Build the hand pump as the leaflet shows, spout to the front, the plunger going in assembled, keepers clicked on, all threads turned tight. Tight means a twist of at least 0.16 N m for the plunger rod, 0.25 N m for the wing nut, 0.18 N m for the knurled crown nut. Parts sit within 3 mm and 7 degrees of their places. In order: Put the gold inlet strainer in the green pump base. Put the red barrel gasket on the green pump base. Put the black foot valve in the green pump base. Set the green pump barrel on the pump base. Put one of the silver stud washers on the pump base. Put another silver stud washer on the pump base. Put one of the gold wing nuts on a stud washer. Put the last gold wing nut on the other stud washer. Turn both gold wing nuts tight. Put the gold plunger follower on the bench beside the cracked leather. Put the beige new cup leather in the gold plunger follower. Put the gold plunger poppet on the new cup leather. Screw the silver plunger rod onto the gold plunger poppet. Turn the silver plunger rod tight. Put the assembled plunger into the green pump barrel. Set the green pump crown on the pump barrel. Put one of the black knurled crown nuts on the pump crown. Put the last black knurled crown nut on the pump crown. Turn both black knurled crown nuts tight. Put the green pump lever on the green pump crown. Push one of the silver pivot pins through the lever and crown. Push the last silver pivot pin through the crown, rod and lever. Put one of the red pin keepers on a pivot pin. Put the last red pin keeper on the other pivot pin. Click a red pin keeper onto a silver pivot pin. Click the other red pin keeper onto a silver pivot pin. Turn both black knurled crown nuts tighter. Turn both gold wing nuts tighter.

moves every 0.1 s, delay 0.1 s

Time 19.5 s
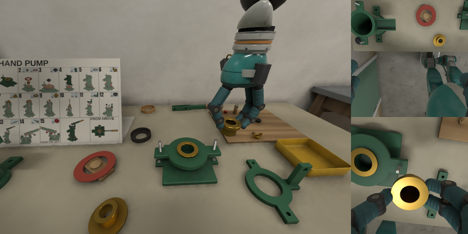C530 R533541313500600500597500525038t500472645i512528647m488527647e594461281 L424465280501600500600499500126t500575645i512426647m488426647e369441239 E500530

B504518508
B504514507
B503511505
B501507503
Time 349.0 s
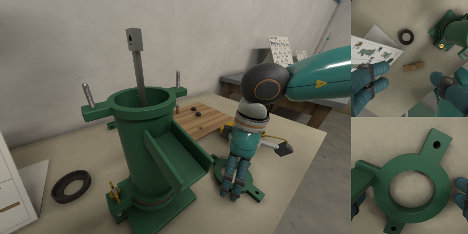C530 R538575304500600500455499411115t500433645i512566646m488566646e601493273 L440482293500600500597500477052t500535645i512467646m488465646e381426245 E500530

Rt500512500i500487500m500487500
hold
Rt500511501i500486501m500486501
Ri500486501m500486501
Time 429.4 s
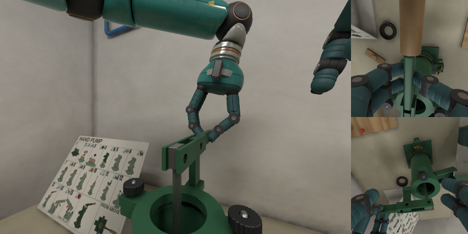C500 R535492276475595518447502415075t500454646i512546646m488546647e610449224 L517508314476597496586519453005t500511645i512489646m488489646e456443306 E525500

R517531523504475492500t500503500i500488500m500488500
R519536527504471491500t500502500i500488500m500488500
R521539529504469491500t500506500i500488500m500488500
R521540529504469491500t500512500i500489500m500488500
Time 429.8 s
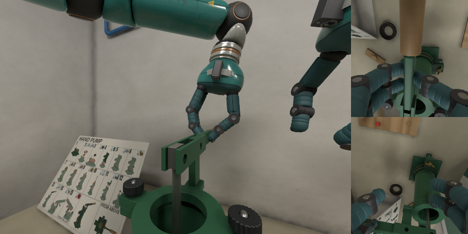C500 R543506286480597514485511402055t500460646i512533647m488533647e610458229 L517508314476597496586519453005t500511645i512489646m488489646e456443306 E525500

R521540529504468491500t500512500i500495500m500494500
R522539529503467492500t500512500i500495500m500495500
R522539528502468492500t500508498i500493499m500492498
R521540529502468492500t500504500i500498500m500498500e490517515
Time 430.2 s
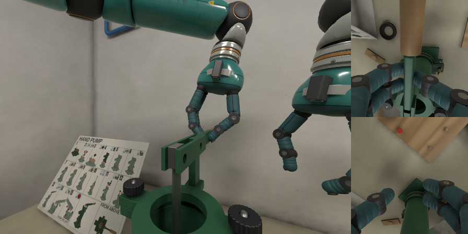C500 R553524299486599509535513407034t500473646i512525647m488524647e608469235 L517508314476597496586519453005t500511645i512489646m488489646e456443306 E525500

R521540529502467493500t500509498i500494499m500494499 Le501497498
R521539529501466493500t500500501i500502501m500502501
R521538529501467493500 Li500525486m500523489
R521541529500467494500t500496501
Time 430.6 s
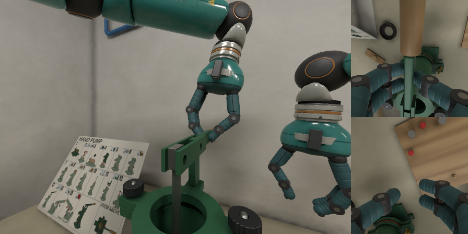C500 R562542311493600504576508436024t500479645i512521646m488520646e602478242 L517508314477597496586519453005t500511645i512489646m488489646e456442306 E525500

R521541529500468494500t500498500i500501500m500502500
R518540525499471495500
R514537520499476496500
R508529512500486498500
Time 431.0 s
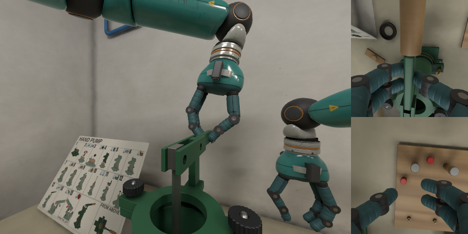C500 R571561322499600500597501476029t500476646i512523647m488523647e592487251 L517509314476597496586519453005t500511645i512489646m488489646e456442306 E525500

R503522505
R501511501
hold
hold
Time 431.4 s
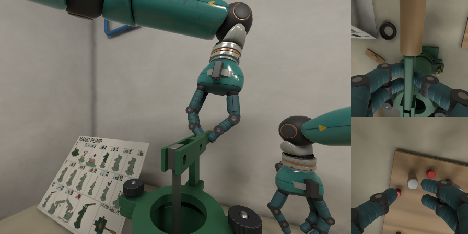C500 R573569324500600500599500484030t500476645i512523647m488523647e586493254 L517509314476597496586519453005t500511645i512489646m488489646e456442306 E525500

hold
hold
R501507500
R502515501
R502518500
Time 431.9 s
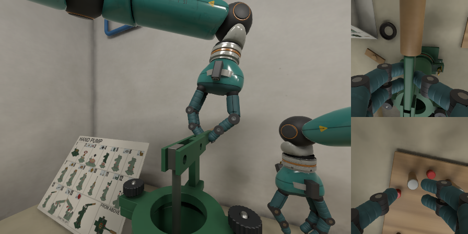C500 R573571324500600500599500484030t500476645i512523647m488523647e586495254 L517509314476597496586519453005t500511645i512489646m488489646e456443306 E525500

R501514501
R500508500
hold
hold
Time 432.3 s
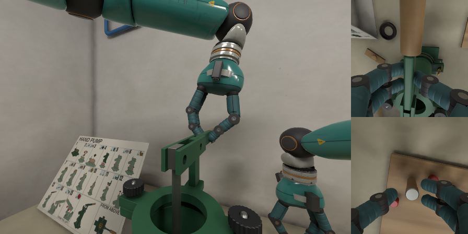C500 R573576325499600500599500484030t500476645i512523647m488523647e584497254 L517509314476597496586519453005t500511645i512489646m488489646e456442306 E525500

R500500500
Rt500504500i500496500m500496500
Rt500505500i500495500m500495500
Rt500505500i500495500m500495500
Rt500505500i500495500m500495500
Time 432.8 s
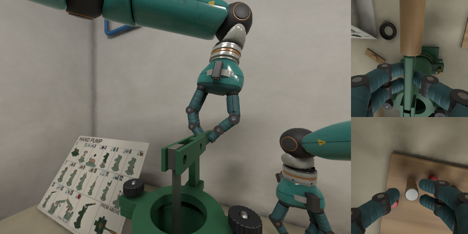C500 R573576325500600500599500484023t500479645i512519647m488520647e584497254 L517509314476597496586519453005t500511645i512489646m488489646e456442306 E525500

Rt500505500i500495500m500495500
Rt500505500i500495500m500495500
Rt500505500i500495500m500495500
Rt500505500i500495500m500495500
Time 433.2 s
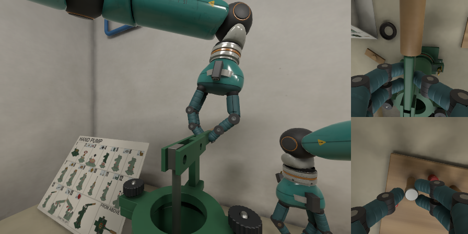C500 R573576325500600500599500484011t500485646i512514647m488514647e584497254 L517509314476597496586519453005t500511645i512489646m488489646e456442306 E525500

Rt500500499i500499500m500495500
Rt500507497i500495498m500495498
Rt500514493i500489495m500490495
Rt500520491i500485493m500486493
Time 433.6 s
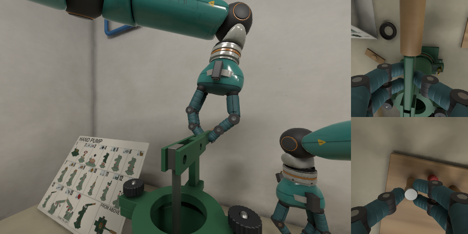C500 R573576325500600500599500484009t500486645i512512647m488512647e584497254 L517509314476597496586519453005t500511645i512489646m488489646e456442306 E525500

hold
hold
Ri500485494
R500498500t500517492
R500491500
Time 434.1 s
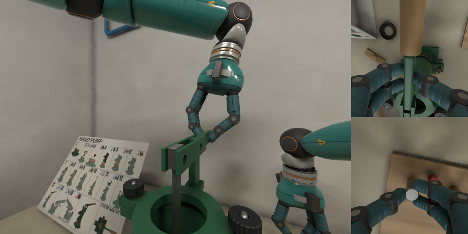C500 R573576325500600500599500484006t500488645i512512646m488511646e584497254 L517509314476597496586519453005t500511645i512489646m488489646e456442306 E525500

R500482500
R500475499
R499471499
R500470500
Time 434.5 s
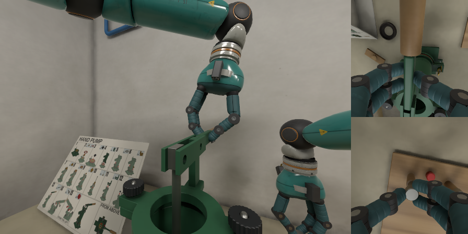C500 R573569325500600500599500484006t500488645i512512646m488511646e587493253 L517509314476597496586519453005t500511645i512489646m488489646e456442306 E525500

R498471498501499501500
R493466491504495508500
R486460482508491517500
R480461474513487524500
